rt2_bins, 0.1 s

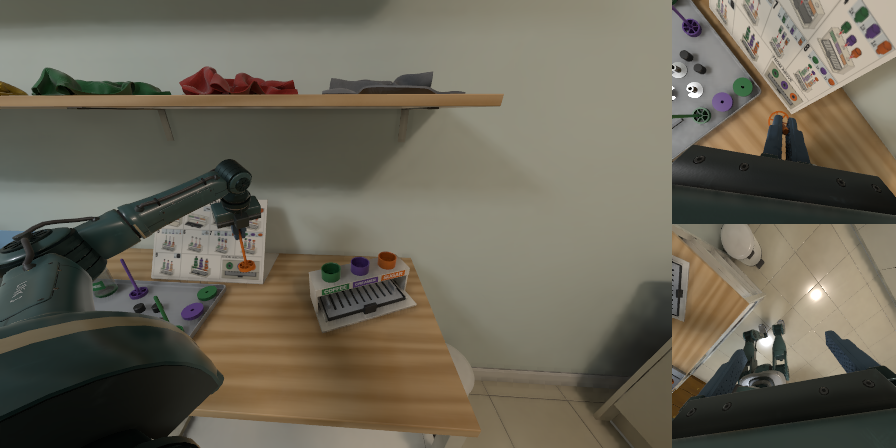R 404 -255 497, 0 0 -100, 0 -100 0, 110. L 419 606 231, 15 39 -91, 94 -34 0, 7. Base. Head 34 27. Camera 105 52 552, 74 50 -45, 56 -83 0

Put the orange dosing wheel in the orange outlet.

0 128 128 128 128 128 128 0 142 116 131 129 127 118 246 128 128 128 128 128
